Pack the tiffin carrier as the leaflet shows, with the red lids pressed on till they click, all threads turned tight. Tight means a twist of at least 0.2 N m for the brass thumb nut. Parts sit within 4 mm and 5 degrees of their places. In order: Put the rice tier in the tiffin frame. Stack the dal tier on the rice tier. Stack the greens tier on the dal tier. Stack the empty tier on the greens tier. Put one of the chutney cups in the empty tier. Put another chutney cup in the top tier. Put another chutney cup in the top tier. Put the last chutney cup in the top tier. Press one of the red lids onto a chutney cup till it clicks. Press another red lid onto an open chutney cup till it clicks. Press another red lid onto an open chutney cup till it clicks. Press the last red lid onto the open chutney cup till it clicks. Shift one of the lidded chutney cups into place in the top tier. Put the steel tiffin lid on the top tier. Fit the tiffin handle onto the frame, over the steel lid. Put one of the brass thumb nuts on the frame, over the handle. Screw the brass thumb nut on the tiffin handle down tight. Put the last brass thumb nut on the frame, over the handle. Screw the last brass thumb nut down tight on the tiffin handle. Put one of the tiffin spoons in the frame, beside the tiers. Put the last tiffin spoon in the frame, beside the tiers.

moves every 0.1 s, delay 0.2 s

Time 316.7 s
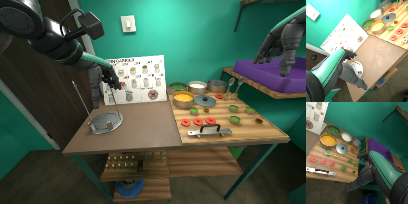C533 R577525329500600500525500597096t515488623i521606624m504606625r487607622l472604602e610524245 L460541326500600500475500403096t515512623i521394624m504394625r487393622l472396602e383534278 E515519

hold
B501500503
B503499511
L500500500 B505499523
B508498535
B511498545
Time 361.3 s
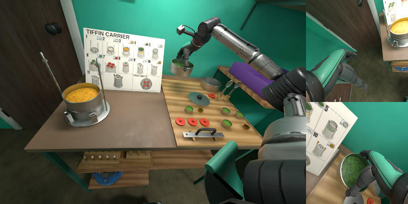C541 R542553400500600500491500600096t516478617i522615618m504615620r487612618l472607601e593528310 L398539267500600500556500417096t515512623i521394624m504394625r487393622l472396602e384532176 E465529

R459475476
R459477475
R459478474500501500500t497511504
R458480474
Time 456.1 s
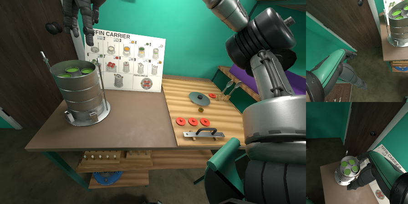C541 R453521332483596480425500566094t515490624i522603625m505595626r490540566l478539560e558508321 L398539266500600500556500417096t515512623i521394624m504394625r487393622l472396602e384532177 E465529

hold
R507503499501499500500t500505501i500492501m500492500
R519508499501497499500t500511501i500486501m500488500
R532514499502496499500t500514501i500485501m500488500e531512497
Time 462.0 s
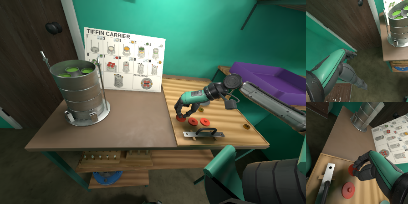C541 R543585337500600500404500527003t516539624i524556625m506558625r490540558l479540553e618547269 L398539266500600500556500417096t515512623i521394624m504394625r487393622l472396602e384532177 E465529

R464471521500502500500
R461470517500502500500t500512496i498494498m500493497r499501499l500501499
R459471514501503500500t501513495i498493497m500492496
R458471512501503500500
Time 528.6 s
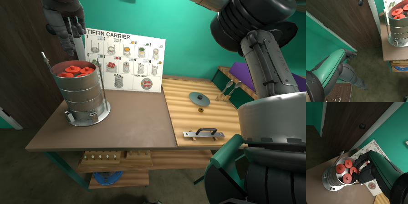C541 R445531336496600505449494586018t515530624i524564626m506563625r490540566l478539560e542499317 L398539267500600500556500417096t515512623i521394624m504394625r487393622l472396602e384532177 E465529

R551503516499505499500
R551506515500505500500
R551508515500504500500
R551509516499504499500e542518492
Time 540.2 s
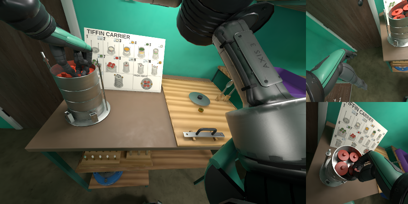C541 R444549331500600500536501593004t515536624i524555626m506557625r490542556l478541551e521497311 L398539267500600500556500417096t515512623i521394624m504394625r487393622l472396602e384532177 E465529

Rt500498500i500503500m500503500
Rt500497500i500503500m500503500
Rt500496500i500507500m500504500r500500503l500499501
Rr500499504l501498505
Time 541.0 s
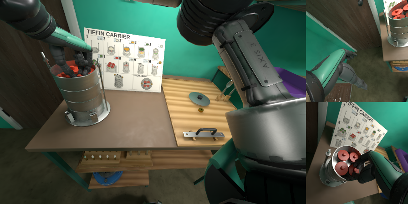C541 R445549331500600500536501593017t515531624i524563626m506562625r490541560l478540555e521497311 L398539267500600500556500417096t515512623i521394624m504394625r487393622l472396602e384532177 E465529

Rr500500502l501500502
hold
Rl500500502
Rr500500501l500500502
R501493500
R501482500
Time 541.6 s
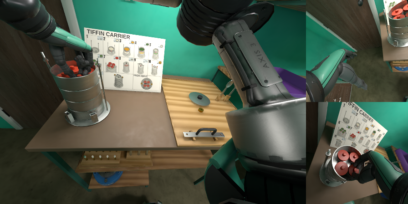C541 R445549331500600500536501593018t515530624i524564626m506563625r490540565l479540558e521497311 L398539267500600500556500417096t515512623i521394624m504394625r487393622l472396602e384532177 E465529

R504470501500499500500
R510461504500498500500
R523463508500497500500e524486499
R537474513500496500500e539489504
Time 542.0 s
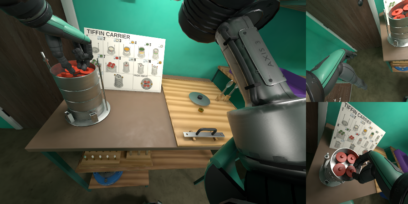C541 R446540332500600499535501594018t515530624i524564626m506563625r490540566l478540559e523494309 L398539267500600500556500417096t515512623i521394624m504394625r487393622l472396602e384532177 E465529

R548487516500496500500e550496509
R552496518500496500500e553503510
R551501518500496500500e554507508
R551505517500496500500
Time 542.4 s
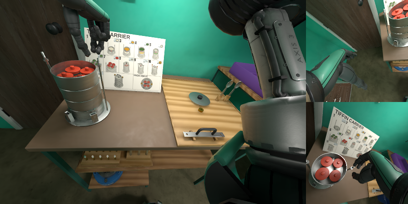C541 R460530337500600500531501595018t515530624i524564626m506563625r490540566l478540559e537491311 L398539267500600500556500417096t515512623i521394624m504394625r487393622l472396602e384532177 E465529

R551507516500496499500
R551510517500496499500
R550511517500495500500e550522497
R549512517500495500500e548525494
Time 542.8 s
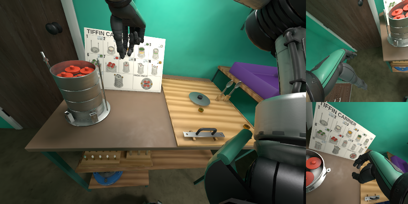C541 R485533345500600500524500597018t515530624i524564626m506563625r490540566l478540559e566499314 L398539267500600500556500417096t515512623i521394624m504394625r487393622l472396602e384532177 E465529

R549513517500496499500e545529492
R549515517500496499500
R548516517500496500500
R549516517500496500500
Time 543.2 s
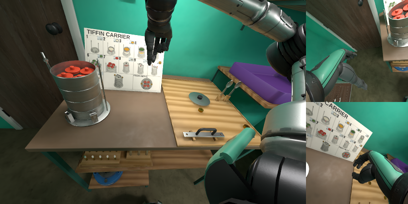C541 R503538352499600500518500598018t515530624i524564626m506563625r490540566l478540559e582508312 L398539267500600500556500417096t515512623i521394624m504394625r487393622l472396602e384532177 E465529

R549517516500496500500
R548518516500496500500
R548519516501496499500
R548519516501496499500
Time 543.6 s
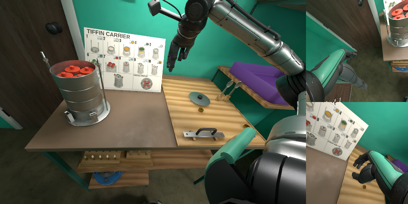C541 R525545359499600499512501599018t515530624i524564626m506563625r490540566l478540559e598525305 L398539267500600500556500417096t515512623i521394624m504394625r487393622l472396602e384532177 E465529

R547520516500496500500
R547521516500496500500
R546523516500496500500
R546524516501496500500
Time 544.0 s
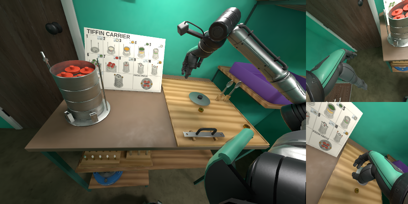C541 R545553366499600500505500600018t515530624i524564626m506563625r490540566l478540559e607540295 L398539267500600500556500417096t515512623i521394624m504394625r487393622l472396602e384532177 E465529

R545525516501496500500
R544526515500496499500
R542529514500496499500
R538531513501496500500
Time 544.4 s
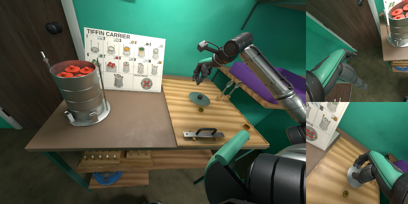C541 R565564373499600500499500600018t515530624i524564626m506563625r490540566l478540559e612550285 L398539267500600500556500417096t515512623i521394624m504394625r487393622l472396602e384532177 E465529

R530531510501496500500
R518528506e501509491
R508521502500499500500
R502510501
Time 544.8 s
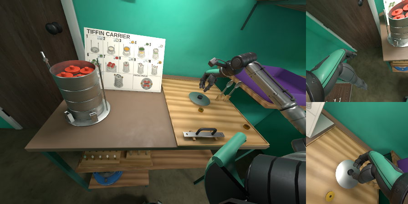C541 R581577379500600499493501600018t515530624i524564626m506563625r490540566l478540559e614553279 L398539267500600500556500417096t515512623i521394624m504394625r487393622l472396602e384532177 E465529

R501504500
R500501500
hold
hold
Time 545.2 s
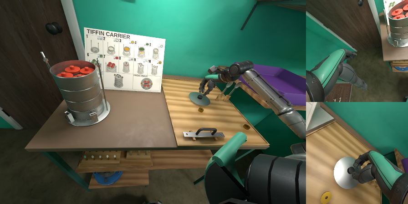C541 R584583379500600499492501600018t515530624i524564626m506563625r490540566l478540559e614555278 L398539267500600500556500417096t515512623i521394624m504394625r487393622l472396602e384532177 E465529

R487493495500501500500t500501500i500499499m500499500
R474486491500502500500t501503499i499497499m500498499r500500499
R464480487500503500500t500501500i500499500m500499500r499500500e499496506
R458476485500504500500t501502500i500499500m500499500e497494512
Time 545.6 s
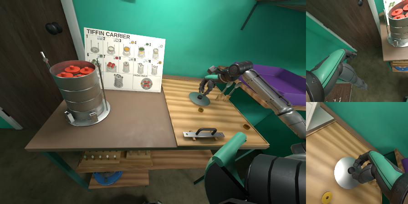C541 R582583379500600499492501600018t515530624i524563626m506563625r490540566l478540559e614555278 L398539267500600500556500417096t515512623i521394624m504394625r487393622l472396602e384532177 E465529

R455475485500504500500t501505499i500497499m500498499r500500498l500500498e496489516
R455476485500504500500t501510497i499495498m500495498r500500497l501500497e495485519
R454476484500504500500t500498501i500501501m500501501r500500501l501499500e493483522
R454476484499504500500i500503501r500500502l500500501
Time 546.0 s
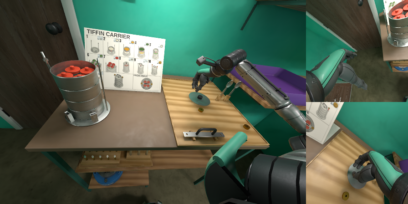C541 R562572372500600500498500600011t516535623i524560625m506561624r490540565l478540559e612550285 L398539267500600500556500417096t515512623i521394624m504394625r487393622l472396602e384532177 E465529

R454476484499505500500l500500502
R454477484499505500500m500501500l500500501
R454478484499504500500
R454477484500504500500
